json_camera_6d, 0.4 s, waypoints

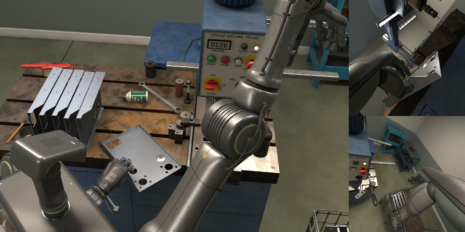R 322 -158 978, -1 75 66, 77 -41 48, 114, tips 18 -13 147, 25 124 148, 5 125 149, -15 125 145, -33 123 122. L -205 250 1749, 21 5 98, -51 86 7, 27, tips 18 -33 147, 26 -76 148, 5 -80 149, -15 -82 145, -33 -74 130. Camera 1400, 1 -75 -66
{"right": {"position": [0.322, -0.158, 0.978], "rotation": [-0.634, -0.517, 0.575, 0.773, -0.410, 0.484], "gripper": 0.114, "thumb": [0.018, -0.013, 0.147], "index": [0.025, 0.124, 0.148], "middle": [0.005, 0.125, 0.149], "ring": [-0.015, 0.125, 0.145], "little": [-0.033, 0.123, 0.122]}, "left": {"position": [-0.205, 0.250, 1.749], "rotation": [0.835, 0.511, -0.206, -0.509, 0.858, 0.065], "gripper": 0.027, "thumb": [0.018, -0.033, 0.147], "index": [0.026, -0.076, 0.148], "middle": [0.005, -0.080, 0.149], "ring": [-0.015, -0.082, 0.145], "little": [-0.033, -0.074, 0.130]}}

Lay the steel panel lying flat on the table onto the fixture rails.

{"right": {"position": [0.320, -0.160, 0.980], "rotation": [-0.634, -0.517, 0.575, 0.773, -0.411, 0.483], "gripper": 0.114, "thumb": [0.018, -0.013, 0.147], "index": [0.025, 0.124, 0.148], "middle": [0.005, 0.125, 0.149], "ring": [-0.015, 0.125, 0.145], "little": [-0.033, 0.123, 0.122]}, "left": {"position": [-0.225, 0.235, 1.775], "rotation": [0.632, 0.575, -0.520, -0.559, 0.803, 0.208], "gripper": 0.051, "thumb": [0.018, -0.022, 0.148], "index": [0.025, -0.089, 0.149], "middle": [0.005, -0.090, 0.149], "ring": [-0.015, -0.092, 0.145], "little": [-0.033, -0.093, 0.130]}}
